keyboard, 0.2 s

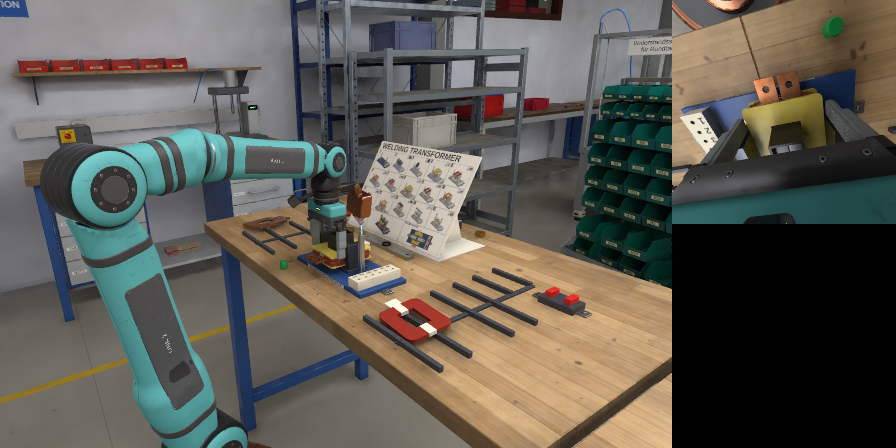R -34 430 1123, 0 100 -1, -55 0 83, 110. Base. Camera 495, -1 31 95, 100 3 0

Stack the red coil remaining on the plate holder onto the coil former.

> d1 r14 w1
